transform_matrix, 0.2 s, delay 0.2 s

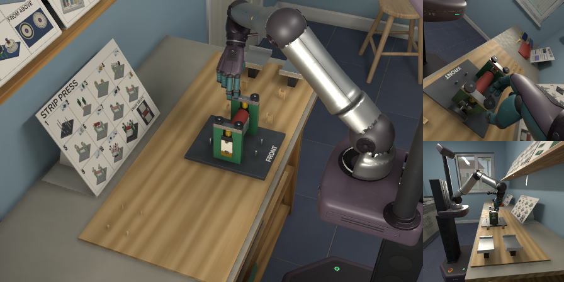R 491 -164 174, 1 0 -100, -14 99 0, 41, tips 11 21 124, 24 77 126, 6 77 125, -10 40 66, -21 39 59. Base. Camera 16 1202 1237, 28 -70 -66, -93 -37 0
matrix: -0.990 -0.139 0.006 0.491 -0.139 0.990 -0.003 -0.164 -0.006 -0.003 -1.000 0.174; gripper: 0.041; thumb: 0.011 0.021 0.124; index: 0.024 0.077 0.126; middle: 0.006 0.077 0.125; ring: -0.010 0.040 0.066; little: -0.021 0.039 0.059
base: 0.000 0.000 0.000

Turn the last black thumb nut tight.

matrix: -0.682 -0.732 -0.001 0.490 -0.732 0.682 0.002 -0.167 0.000 0.002 -1.000 0.175; gripper: 0.031; thumb: 0.015 0.025 0.124; index: 0.024 0.071 0.125; middle: 0.006 0.071 0.125; little: -0.021 0.039 0.060
base: 0.000 0.000 -0.001
